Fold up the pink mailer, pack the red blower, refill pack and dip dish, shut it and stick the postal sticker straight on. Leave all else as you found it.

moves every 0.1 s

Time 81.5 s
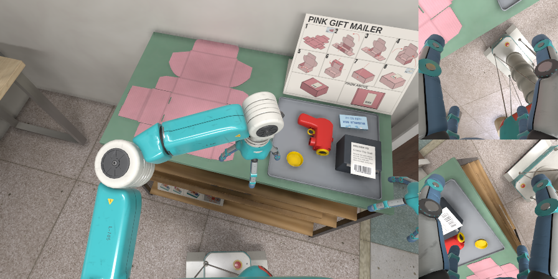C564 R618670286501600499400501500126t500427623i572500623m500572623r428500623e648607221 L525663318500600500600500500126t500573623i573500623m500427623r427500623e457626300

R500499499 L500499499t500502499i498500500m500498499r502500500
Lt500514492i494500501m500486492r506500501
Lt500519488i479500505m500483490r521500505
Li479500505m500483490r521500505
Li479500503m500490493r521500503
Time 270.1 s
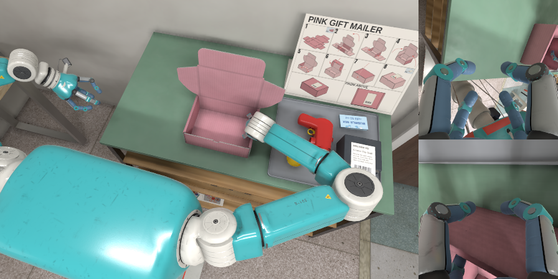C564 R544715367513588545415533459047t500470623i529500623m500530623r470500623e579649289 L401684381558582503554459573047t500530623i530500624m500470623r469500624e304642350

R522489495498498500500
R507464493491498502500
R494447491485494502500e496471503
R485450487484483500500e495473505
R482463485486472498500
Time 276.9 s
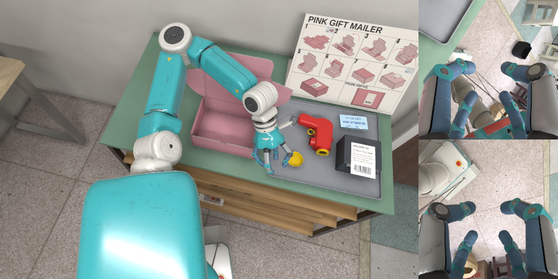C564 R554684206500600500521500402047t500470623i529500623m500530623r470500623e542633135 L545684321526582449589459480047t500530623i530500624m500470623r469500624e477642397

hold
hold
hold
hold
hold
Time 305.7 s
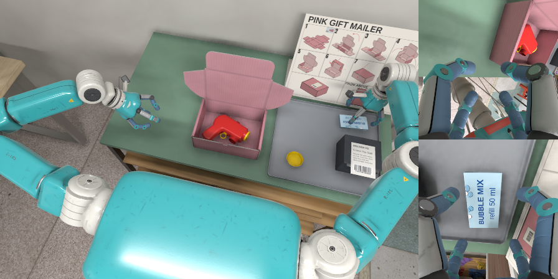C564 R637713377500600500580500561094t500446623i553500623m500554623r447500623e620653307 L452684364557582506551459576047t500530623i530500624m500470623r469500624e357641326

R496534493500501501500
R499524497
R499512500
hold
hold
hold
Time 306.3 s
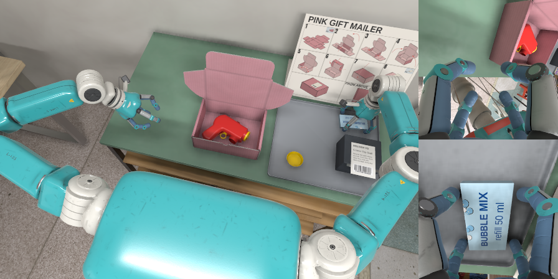C564 R636722376500600500580500560094t500446623i553500623m500554623r447500623e620659306 L452684364557582506551459576047t500530623i530500624m500470623r469500624e357641326

R500498499
Rt500508500i496500500m500495500r504500500
Rt500514500i489500500m500488500r511500500
Ri489500500m500488500r511500500
Ri489500500m500488500r511500500
Rt500496500i495500500m500495500r504500500
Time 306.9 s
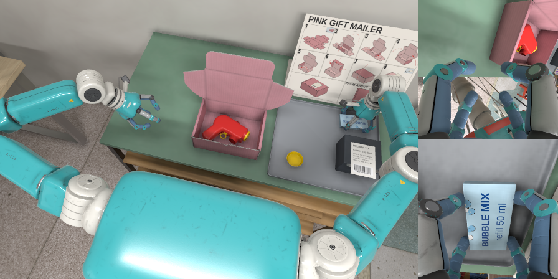C564 R636722375500600500580500560077t500456624i547500624m500546623r454500624e621659306 L452684364557582506551459576047t500530623i530500624m500470623r469500624e357641326

Rt500504499i485500498m500485498r514500498
Rt500512498i475500495m500476495r524500495
Rt500516497i475500495m500475494r526500494
hold
Ri477499495
Ri477499495r525499494
Ri477499495r525499494
hold
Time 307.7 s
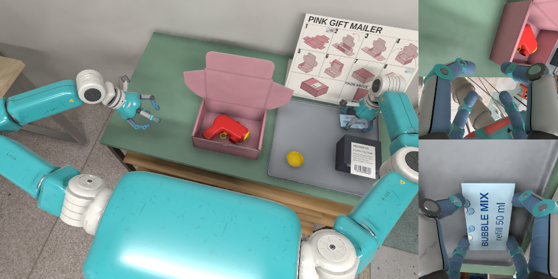C564 R636722375500600500580500560075t500456623i544500623m500544623r455500623e620659306 L452684364557582506551459576047t500530623i530500624m500470623r469500624e357641326

Ri477499495r525499495
Ri477499495r525499495
Ri477498495r525498495
R500495499i477498496r525498495
R500480499i477498496r525498495
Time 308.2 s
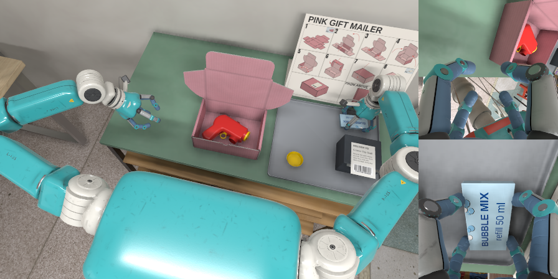C564 R636721375500600500580500560075t500456623i544500623m500544623r455500623e621658306 L452684364557582506551459576047t500530623i530500624m500470623r469500624e357641326

R499463499i477498495m499476495r525498495
R495449497i477498495m499476495r525498495
R488445494500502500500i477498495m499476495r525498495
R470456487500504500500i477497495m499476495r525497495
R453472479500505500500i477497495m499476495r525497495
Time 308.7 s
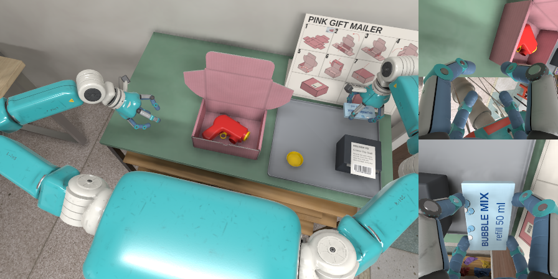C564 R627697372500600500582500557075t500456623i544500623m500544623r455500623e624647301 L452684364557582506551459576047t500530623i530500624m500470623r469500624e357641326

R444484475500506500500i477497495m499476495r525497495
R441490475500507500500i477497495m499476495r525497494
R440493475499507500500i477497495m499476495r525497494
R441493476499507501500i477497495m499476495r525497495
R440493476500507501500i477496495m499476495r525496495
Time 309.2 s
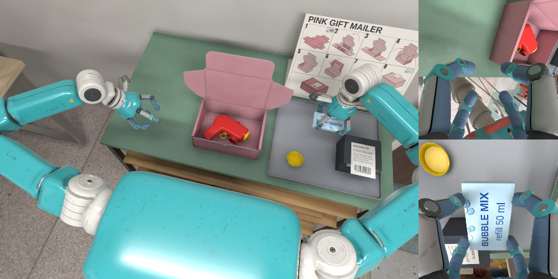C564 R598693360501600500588499547075t500456623i544500623m500544623r455500623e628643295 L452684364557582506551459576047t500530623i530500624m500470623r469500624e357641326

R440494477500507501500i477496495m499476495r525496495
R439495481499507501500i477496495m499476495r525496494e488494518
R438496487499508500500i477496495m499476495r525496494e481495527
R437498495500508500500i477496495m499476495r525496495
R437501502500507501500i477496495m499476495r525496495
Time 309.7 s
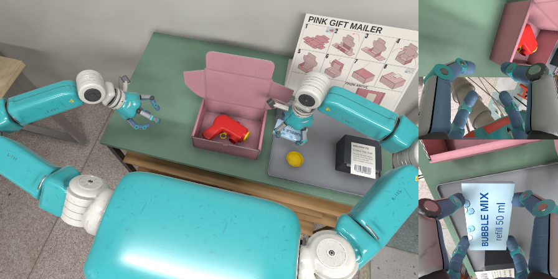C564 R561691352500600500594499533075t500456623i544500623m500544623r455500623e620641306 L452684364557582506551459576047t500530623i530500624m500470623r469500624e357642326

R438503510500507501500i477495495m499476495r525495494
R440505518500508500500i477495495m498476495r525495494
R442506523500508500500i477495495m498476495r525495494
R444507526500507501500i477495495m498476495r525495494
R444507528501506501500i477495495m498476495r525495494
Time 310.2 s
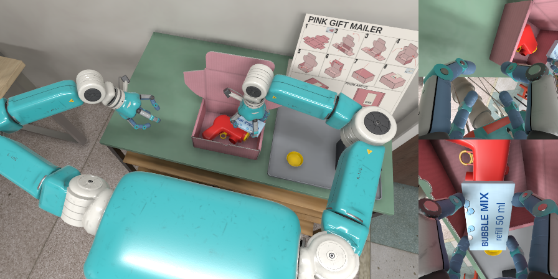C564 R532695362500600499598500521075t500456623i544500623m500544623r455500623e594644327 L452684364557582506551459576047t500530623i530500624m500470623r469500624e357642326

R449507525501506500500i477495495m498477495r525495494
R470503514i477495495m498477495r525495494
R491500505i477495495m498477495r525495494
Ri477495495m498477495r525495494
Ri477495495m498477495r525495494
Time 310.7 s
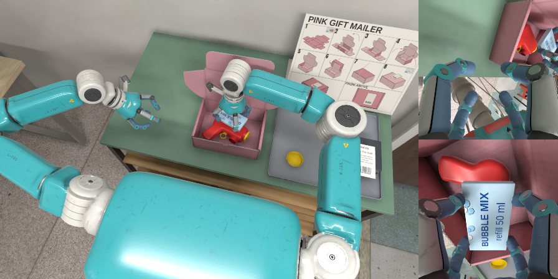C564 R518697370500600500599500516075t500456623i544500623m500544623r456500623e579645332 L452684364557582506551459576047t500530623i530500624m500470623r469500624e357642326

R500498499i477495495m498477495r525495494
Ri477495495m498477495r525495494
R501498499t500515497i477494495m498477495r526495494
R501498499i477494495m498477495r526494494
Ri477494495m498477495r526494494
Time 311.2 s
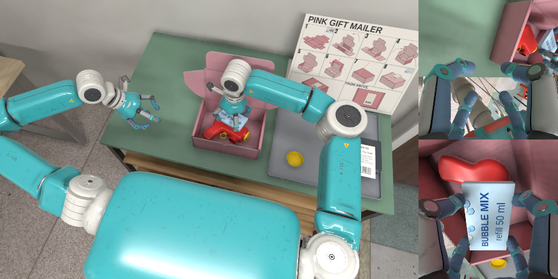C564 R519697370500600500599500516075t500456623i544500623m500544623r456500623e579645332 L452684364557582506551459576047t500530623i530500624m500470623r469500624e357642326

Ri477494495m498477495r526494494
Ri477494495m498478495r526494494
R500499499i477494495m498478495r526494494
R499512499i477494495m498478495r526494494
R498532500i477494495m498478495r526494494
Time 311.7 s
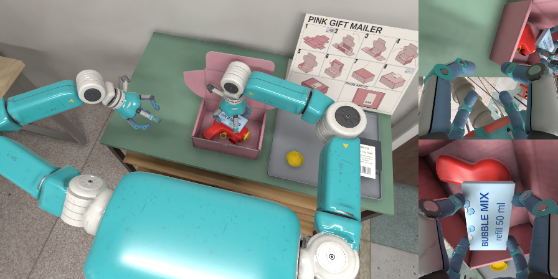C564 R518701369500600500599500516075t500456623i544500623m500544623r456500623e580646332 L452684364557582506551459576047t500530623i530500624m500470623r469500624e357642326

R497537500i477494495m498478495r526494494
R499527500t500516497i478494495m498478495r526494494
R499513499i478494495m498478495r526494494
R500504499i478494495m498478495r526494494
Ri478494496m498478496r526494494
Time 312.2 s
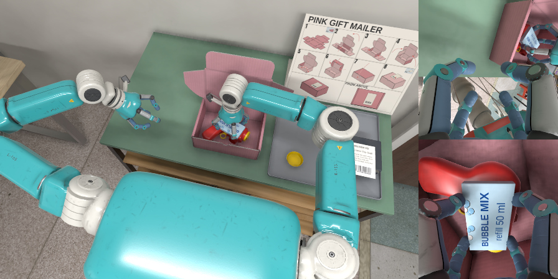C564 R518712370500600500599500516075t500456623i544500623m500544623r456500623e579653332 L452684364557582506551459576047t500530623i530500624m500470623r469500624e357642326

Rt500515498i478494496m498478496r526494494
Ri478493496m498478496r526494494
Ri478493496m498479496r526493494
Rt500516498i478493496m498479496r526493494
R500499500t500516497i478493495m498479496r526493494
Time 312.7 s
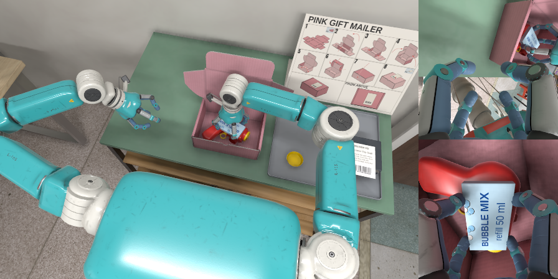C564 R518712370500600500599500516075t500456623i544500623m500544623r456500623e579653332 L452684364557582506551459576047t500530623i530500624m500470623r469500624e357642326

Ri478493495m498479496r526493494
Ri478493496m498479496r526493494
Rt500515498i478493496m498479496r526493494
Ri478493496m498479496r526493494
Rt500510499i484497498m498485498r519497497
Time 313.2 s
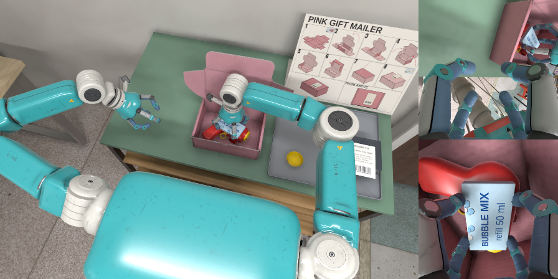C564 R518712370500600500599500516075t500456623i544500623m500544623r456500623e579653332 L452684364557582506551459576047t500530623i530500624m500470623r469500624e357642326

Rt500503500i495499500m499496500r506499500
Rt500499500i501500500m500501500r499500500
Rt500498500i502500500m500502500r498500500
Rt500497500i503500500m500503500r497500500
Rt500496500i504500500m500504500r496500500
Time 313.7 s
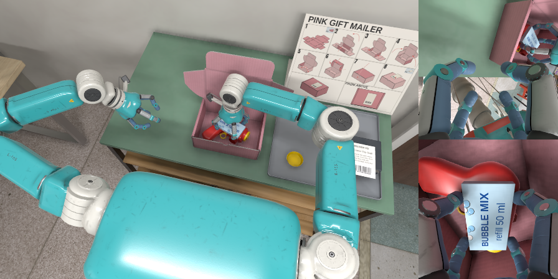C564 R518712370500600500599500516082t500452623i548500623m500547623r452500623e579653332 L452684364557582506551459576047t500530623i530500624m500470623r469500624e357642326

Rt500491500i509500500m500509500r491500500
hold
R499499499t500496500i505500500m500505500r495500500
Ri501500500r499500500
hold
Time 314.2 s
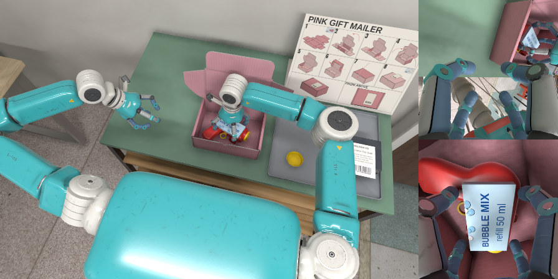C564 R518712370500600500599500516096t500445623i555500623m500555623r445500623e579653332 L452684364557582506551459576047t500530623i530500624m500470623r469500624e357642326

hold
hold
hold
hold
hold
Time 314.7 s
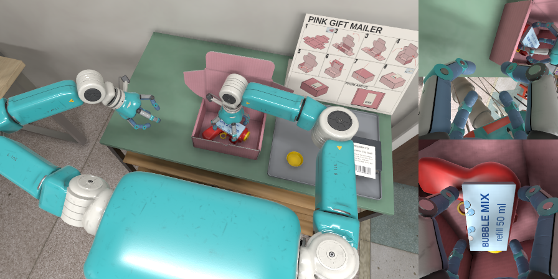C564 R518712370500600500599500516096t500445623i555500623m500555623r445500623e579653332 L452684364557582506551459576047t500530623i530500624m500470623r469500624e357642326

R500481497t500506500i495500500m500495500r504500500
R500463494500501501500r509500500
R503454485r504500500
R510457477499499500500i495500500m500495500r504500500
R528472476499498499500i495500500m500495500r504500500
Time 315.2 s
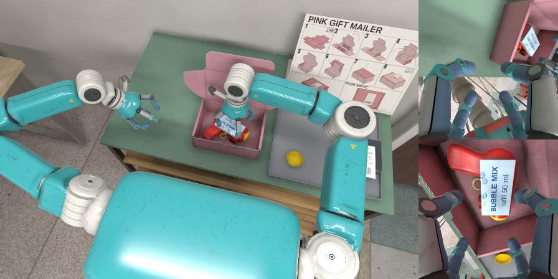C564 R521693363500600500599500517084t500451623i549500623m500549623r451500623e583644331 L452684364557582506551459576047t500530623i530500624m500470623r469500624e357642326

R545489478500498500500t500501500
R554499478500498500500t500502500
R555500478500497500500t500503500
R553502478499497500500t500504499i493500499m500493499r507500499
R552506478499497500500t500501500i499500500m500499500r500500499
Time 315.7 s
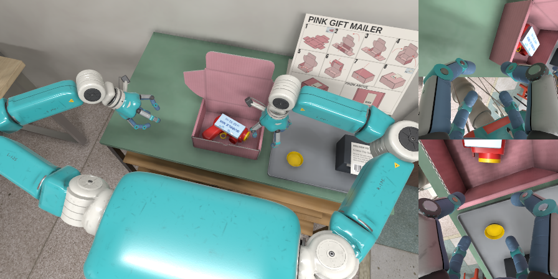C564 R547693352499600500598501521077t500454623i545500623m500545623r455500623e610643316 L452684364557582506551459576047t500530623i530500624m500470623r469500624e357642326

R552512478500497499500m500501500r499500500
R550517478500497499500e536504459
R546525478e531505460
R539529481500498500500i501500500
R523519488
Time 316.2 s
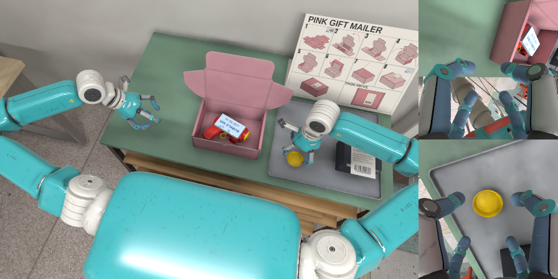C564 R575706340500600500597500526078t500454623i545500623m500545623r455500623e628647295 L452684363557582506551459576047t500530623i530500624m500470623r469500624e357642326

R508505496500499500500
hold
hold
R499518500
R499536500
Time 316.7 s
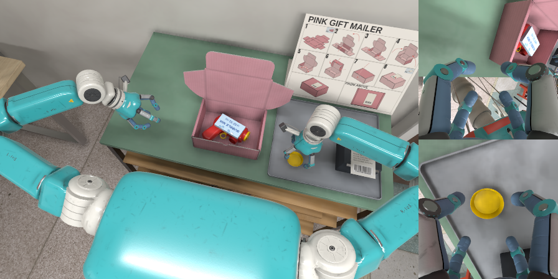C564 R575712340500600500597500526078t500454623i545500623m500546623r455500623e629649293 L452684363557582506551459576047t500530623i530500624m500470623r469500624e357642326

R499537500
R500526499
R500513499
hold
hold
hold
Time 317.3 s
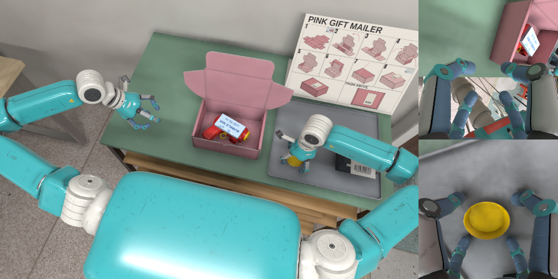C564 R575722340500600500596500526078t500454623i545500623m500546623r455500623e629656294 L452684364557582506551459576047t500530623i530500624m500470623r469500624e357642326

Rt500508500i492500500m500492500r508500500
Rt500512500i488500500m500488500r512500500
Rt500512500i488500500m500488500r512500500
Rt500512500i488500500m500488500r512500500
Rt500512500i488500500m500488500r512500500
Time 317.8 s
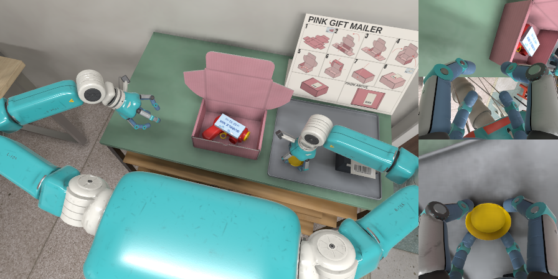C564 R575722340500600500596500526054t500467623i534500623m500534623r466500623e629656294 L452684364557582506551459576047t500530623i530500624m500470623r469500624e357642326

Rt500503499i498500499m500498499r502500499
Rt500505498i492500497m500492497r508500497
Rt500509496i485500495m500485495r515500495
Rt500512496i482500494m500482494r518500494
hold
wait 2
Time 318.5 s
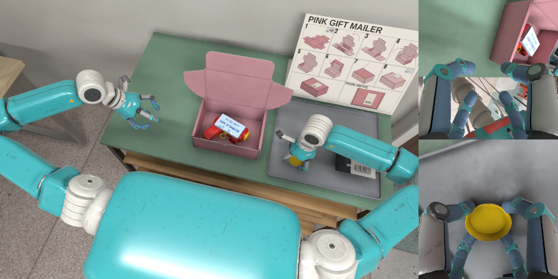C564 R575722340500600500597500526050t500469623i532500623m500532623r468500623e629656294 L452684364557582506551459576047t500530623i530500624m500470623r469500624e357642326

hold
hold
hold
hold
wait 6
R500490499
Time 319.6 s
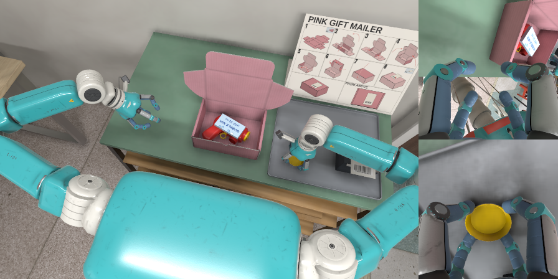C564 R575722340500600500596500526050t500469623i532500623m500532623r468500623e629656294 L452684364557582506551459576047t500530623i530500624m500470623r469500624e357642326

R500476499
R499459500
R497446501
R488445505
R474453512e483479525
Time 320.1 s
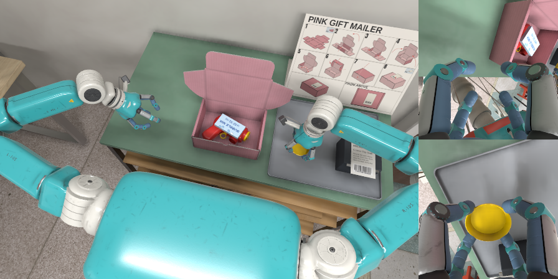C564 R573700341500600500597500526050t500469623i532500623m500532623r468500623e628645295 L452684363557582506551459576047t500530623i530500624m500470623r469500624e357642326

R460467520e473485538
R451484525499499500500
R447497526
R445501528
R445505527501499500500
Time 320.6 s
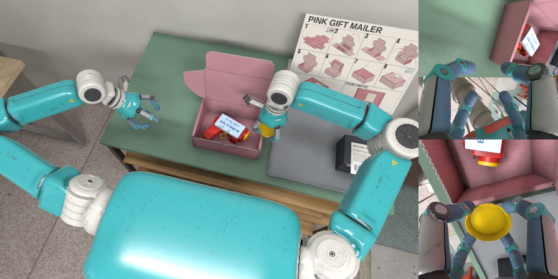C564 R544693356500600499596501527050t500469623i532500623m500532623r468500623e608643318 L452684364557582506551459576047t500530623i530500624m500470623r469500624e357642326

R445507527
R446508527
R445507527
R457505520
R480502509
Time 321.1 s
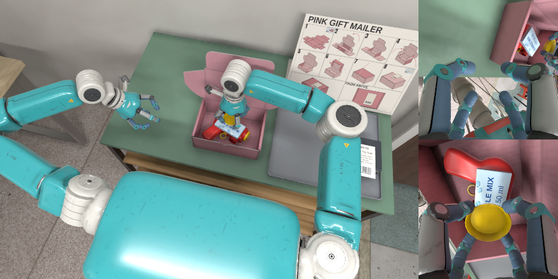C564 R517697369500600499596500528050t500469623i532500623m500532623r468500623e580645332 L452684364557582506551459576047t500530623i530500624m500470623r469500624e357642326

hold
hold
R500499499500499500500
hold
hold
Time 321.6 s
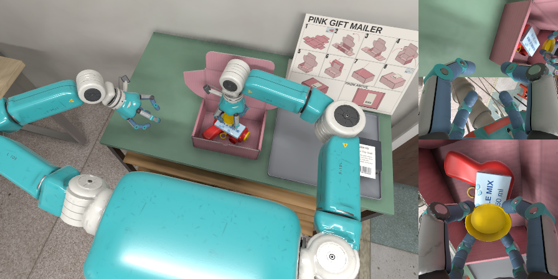C564 R518697369500600500596500529050t500469623i532500623m500532623r468500623e579645332 L452684364557582506551459576047t500530623i530500624m500470623r469500624e357642326

R504515498
R506530498
R505529499
R501517500
R499507499
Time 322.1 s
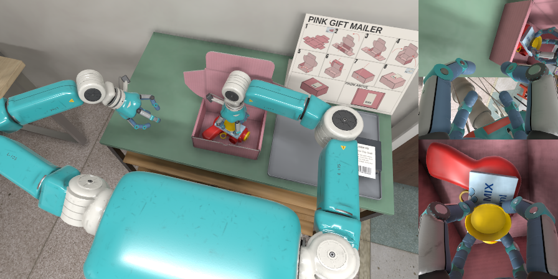C564 R519709369500600499596500529050t500469623i532500623m500532623r468500623e580651332 L452684364557582506551459576047t500530623i530500624m500470623r469500624e357642326

hold
R500499499
hold
Rt500508497i488500496m500488496r513500496
Rt500503499i496500499m500496499r504500499
Rt500499500i501500500m500501500r499500500
Rt500498500i502500500m500502500r498500500
Rt500497500i503500500m500503500r497500500
Rt500496500i504500500m500504500r496500500
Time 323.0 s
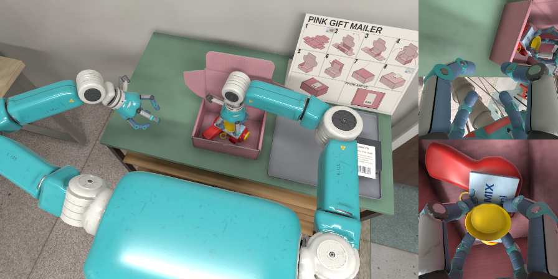C564 R519709369500600500596500529055t500466623i535500623m500535623r465500623e580652332 L452684364557582506551459576047t500530623i530500624m500470623r469500624e357642326

Rt500493500i506500500m500506500r494500500
hold
hold
Rt500499500
hold
hold
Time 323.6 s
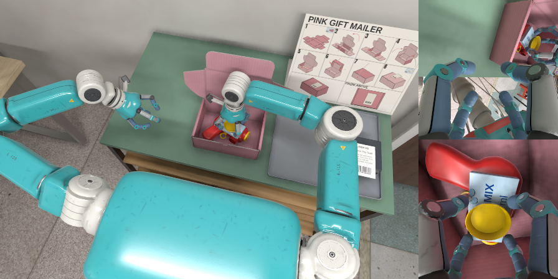C564 R519709369500600500596500529068t500459623i540500623m500540623r460500623e580652332 L452684364557582506551459576047t500530623i530500624m500470623r469500624e357642326

hold
hold
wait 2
R499478495
R500457489501500500500
R510448481
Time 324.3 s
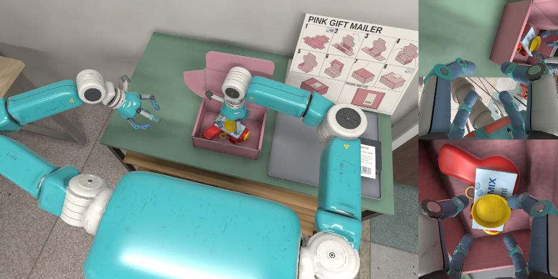C564 R519700367500600500596500529068t500459623i540500623m500540623r460500623e582647331 L452684364557582506551459576047t500530623i530500624m500470623r469500624e357642326

R523451475
R537454475
R542460478
R528476486
R509492495
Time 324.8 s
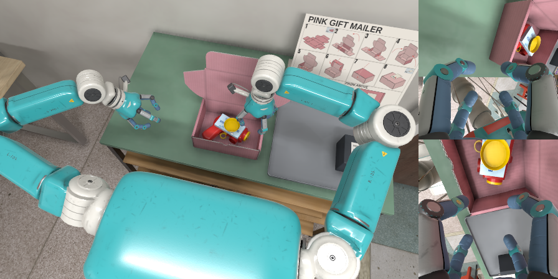C564 R535679356499600501596500529068t500459623i540500623m500540623r460500623e598636323 L452684363557582506551459576047t500530623i530500624m500470623r469500624e357642326

hold
R500499500
B499500500
R500499499 B491500500
B478500500
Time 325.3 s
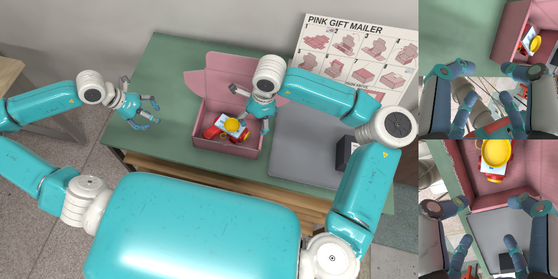C564 R535679355500600500596500529068t500459623i540500623m500540623r460500623e598636321 L452684363557582506551459576047t500530623i530500624m500470623r469500624e357642325

B470500500
B473500500
B486500500
hold
hold
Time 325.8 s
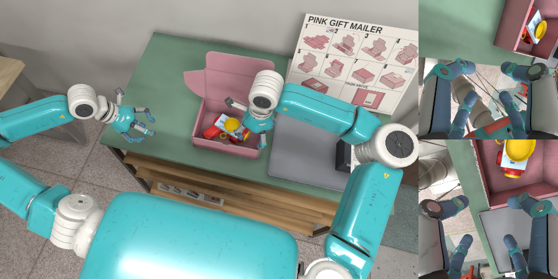C564 R533679345500600500596500529068t500459623i540500623m500540623r460500623e596636312 L449684353557582506551459576047t500530623i530500624m500470623r469500624e354642315

hold
hold
hold
hold
hold
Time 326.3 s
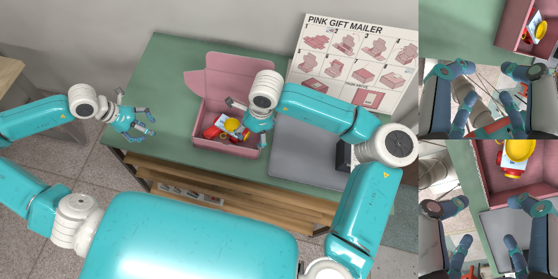C564 R533679345500600500596500529068t500459623i540500623m500540623r460500623e595636311 L449684352557582506551459576047t500530623i530500624m500470623r469500624e354642315

hold
R514485507503497510500t500507500i493500500m500493500r507500500 L511483512511514496500t500495500i494500500m500505500r506500500
R528471515507495519500t500512500i488500500m500488500r512500500 L523468525522527493500
R535466518508495523500t500512500i488500500m500488500r512500500 L529462529525532492500t500495500i494500500m500505500r506500500
R533466517508494523500t500512500i488500500m500488500r512500500 L528463529525532491500t500495500i495500500m500505500r506500500
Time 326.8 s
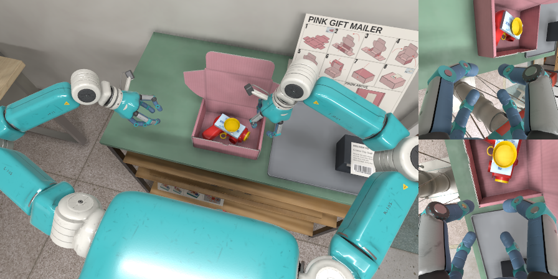C564 R542669350477597507592519534049t500470623i531500623m500531623r469500623e607638303 L457673361566575506566439544038t500526623i525500624m500474623r474500624e359648324

R532466517508494523500t500501500i498500500m500498500r502500500 L526463529526532491500t500496499i494500498m500505499r506500498
R533467518508494522500t500505499i492500498m500492498r508500498 L527463529526532491500t500489495i483500492m500517493r517500492
R530468522508494523500t500504500i495500500m500495500r505500500 L528463529526533491500t500498499i495500498m500504498r505500498
R524470528508494523500m500496500 L529465531526532491500t500494498i490500496m500509496r510500496
R512477536507494520500t500501500i499500500r501500500 L533468536526531491500t500505503i508500504m500493504r492500504
